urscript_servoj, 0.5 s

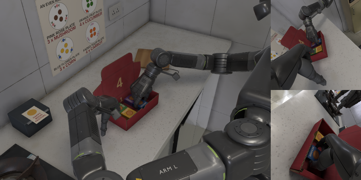R joints 54 29 -53 96 70 -70 -38, 490 -45 24, 17 -2 -98, 9 100 0, 30, tips 14 14 125, 15 73 125, 7 45 63, -10 43 56, -22 42 51. L joints 83 59 -80 100 117 -59 -49, 461 183 121, 2 -14 -99, -17 97 -14, 70, tips 15 12 123, 15 -104 124, 6 -44 75, -10 -40 66, -21 -39 60. Torso joints 276. Base. Camera 14 676 777, 45 -65 -62, -82 -57 0
servoj([0.9411, 0.4994, -0.9288, 1.6673, 1.2256, -1.2256, -0.6645]) # right
rq_move(176) # right
set_thumb([0.014, 0.014, 0.125]) # right
set_index([0.015, 0.073, 0.125]) # right
set_middle([0.007, 0.045, 0.063]) # right
set_ring([-0.010, 0.043, 0.056]) # right
set_little([-0.022, 0.042, 0.051]) # right
servoj([1.4430, 1.0282, -1.4024, 1.7401, 2.0442, -1.0214, -0.8472]) # left
rq_move(68) # left
set_thumb([0.015, 0.012, 0.123]) # left
set_index([0.015, -0.104, 0.124]) # left
set_middle([0.006, -0.044, 0.075]) # left
set_ring([-0.010, -0.040, 0.066]) # left
set_little([-0.021, -0.039, 0.060]) # left
set_torso([0.276])
set_base([0.000, 0.000, 0.0000])

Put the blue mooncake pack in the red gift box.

servoj([0.9513, 0.4996, -0.9250, 1.6735, 1.2307, -1.2370, -0.6560]) # right
rq_move(161) # right
set_thumb([0.015, 0.010, 0.124]) # right
set_index([0.015, 0.077, 0.125]) # right
set_ring([-0.010, 0.043, 0.055]) # right
servoj([1.3723, 0.9725, -1.2741, 1.6491, 2.2475, -0.9127, -0.8586]) # left
rq_move(132) # left
set_thumb([0.015, -0.009, 0.125]) # left
set_index([0.016, -0.086, 0.126]) # left
set_middle([0.006, -0.044, 0.073]) # left
set_base([0.000, 0.000, -0.0003])
